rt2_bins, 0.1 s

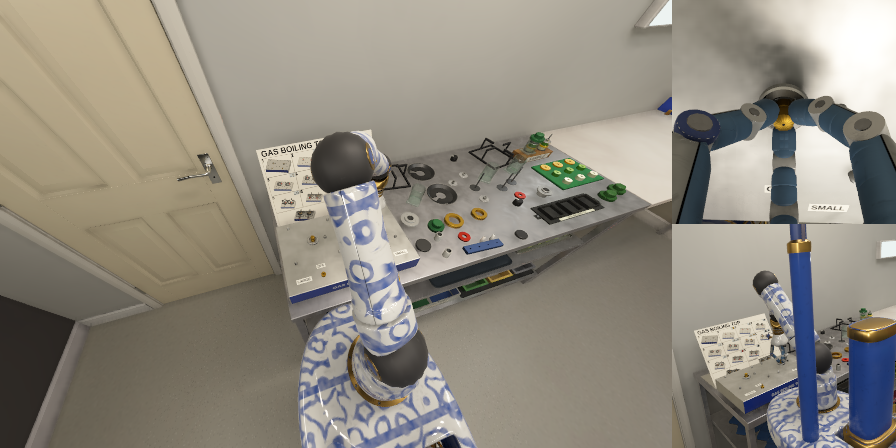R 485 -150 956, 0 0 -100, -45 -89 0, 9, tips 0 -13 146, 11 6 146, -11 6 146. Base. Camera 13 127 1595, 61 -19 -77, -31 -95 0

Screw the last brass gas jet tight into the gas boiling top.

0 128 128 128 128 128 98 255 128 128 128 128 128 128 128 128 128 128 128 128
